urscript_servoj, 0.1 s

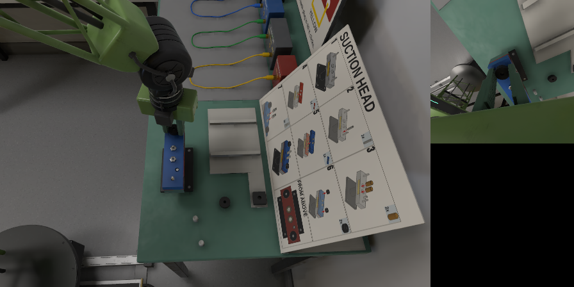R joints -7 27 112 0 41 125, 749 89 91, 0 0 -100, 88 -47 0, 24. Torso joints 537. Base. Camera 726 -272 674, 16 45 -88, 95 -30 2
servoj([-0.1282, 0.4758, 1.9476, 0.0025, 0.7191, 2.1883])
rq_move(195)
set_torso([0.537])
set_base([0.000, 0.000, 0.0000])

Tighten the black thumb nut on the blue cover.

servoj([-0.1281, 0.4747, 1.9472, 0.0032, 0.7200, 2.5396])
rq_move(255)
